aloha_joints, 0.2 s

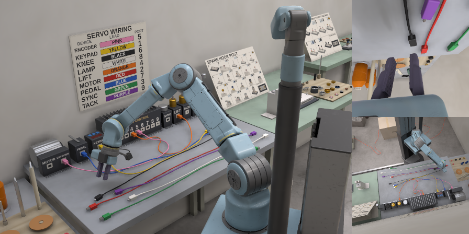R joints 38 53 46 98 -28 43 -81, 615 -12 878, 12 41 -91, -97 26 -1, 25. Torso joints 500. Base. Camera -150 1066 1705, 36 -84 -41, -93 -38 -3
[0.672, 0.920, 0.797, 1.705, -0.485, 0.749, -1.416, 0.34, 0.500, 0.000, 0.000, 0.000]

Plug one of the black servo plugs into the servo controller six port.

[0.649, 0.954, 0.797, 1.702, -0.514, 0.764, -1.464, 0.34, 0.501, 0.000, 0.000, 0.000]
